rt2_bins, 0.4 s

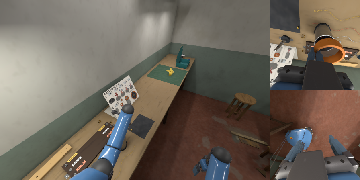R 369 -403 121, 0 0 -100, 0 -100 0, 94. L 619 102 195, 13 23 -97, -85 53 1, 8. Base. Camera 119 1 911, 80 1 -60, 2 -100 0

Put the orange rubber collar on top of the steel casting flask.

0 128 128 128 128 128 128 0 132 127 118 128 128 128 255 128 128 128
